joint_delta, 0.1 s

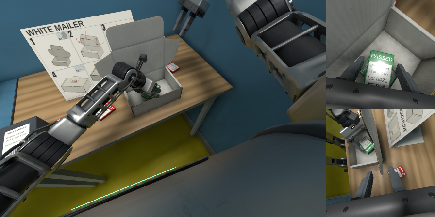R joints 80 25 -38 29 -106 108 -95, 591 -271 1037, -7 50 -86, 99 13 0, 36. L joints 44 2 -59 75 -142 64 1, 506 -112 849, 33 -47 -82, -82 -57 0, 74. Torso joints 447. Base. Head -20 58. Camera 105 -24 1305, 50 -18 -85, -34 -94 0

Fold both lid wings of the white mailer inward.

R500501501503501501502500 L505500515535495540511500 T499 B500500500 E500499
